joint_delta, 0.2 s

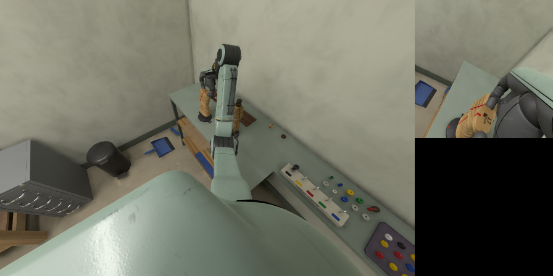R joints -51 50 93 21 -110 -15, 425 572 268, -6 0 -100, 17 99 -1, 24, tips 22 26 129, 23 86 130, 8 54 76, -13 52 68. Torso joints 549. Base. Head 55 55. Camera 71 60 738, 33 47 -82, 82 -57 0

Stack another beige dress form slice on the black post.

R501556383524552438485t501506499i500495498m500499501r500499500 B500500500
